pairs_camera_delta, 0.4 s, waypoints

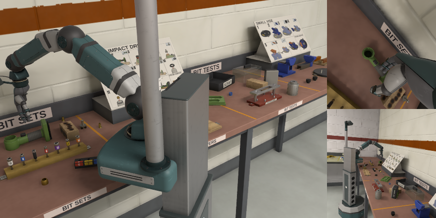R -594 35 1365, 42 90 -11, -49 33 81, 55, tips 15 12 125, 21 82 125, 4 82 125. Base. Camera 690, -4 -92 -40

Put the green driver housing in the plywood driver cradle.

position x=-14 y=+10 z=+40 rotation rx=+0.4 ry=+10.4 rz=+4.3 grip=-1 thumb thumb_x=+1 thumb_y=+0 thumb_z=-1 index index_x=+0 index_y=+0 index_z=+0 middle middle_x=+0 middle_y=+0 middle_z=+0 | base forward=+0 left=+0 turn_left=+0.0
